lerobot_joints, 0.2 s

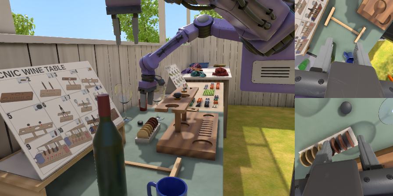R joints 108 3 46 74 -46 -63 78, 574 -22 890, 13 -1 -99, -5 -100 0, 52. L joints 137 73 72 111 -21 -122 23, 431 298 1189, 11 -18 -98, -87 -50 0, 42. Torso joints 772. Base. Camera 68 790 1153, 51 -83 -24, -86 -51 -5
{"right_j1.pos": 108.4, "right_j2.pos": 3.1, "right_j3.pos": 46.4, "right_j4.pos": 73.8, "right_j5.pos": -46.1, "right_j6.pos": -63.3, "right_j7.pos": 77.7, "right_grip.pos": 55, "left_j1.pos": 137.0, "left_j2.pos": 72.6, "left_j3.pos": 72.3, "left_j4.pos": 110.7, "left_j5.pos": -20.6, "left_j6.pos": -122.5, "left_j7.pos": 23.4, "left_grip.pos": 45, "t1.pos": 772.4, "forward.pos": 0.0, "left.pos": 0.0, "turn_left.pos": 0.0}

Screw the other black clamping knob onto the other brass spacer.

{"right_j1.pos": 99.1, "right_j2.pos": 2.9, "right_j3.pos": 46.8, "right_j4.pos": 63.4, "right_j5.pos": -51.0, "right_j6.pos": -60.4, "right_j7.pos": 67.0, "right_grip.pos": 55, "left_j1.pos": 137.1, "left_j2.pos": 72.6, "left_j3.pos": 72.3, "left_j4.pos": 110.7, "left_j5.pos": -20.5, "left_j6.pos": -122.6, "left_j7.pos": 23.5, "left_grip.pos": 45, "t1.pos": 772.2, "forward.pos": -0.1, "left.pos": 0.0, "turn_left.pos": 0.0}
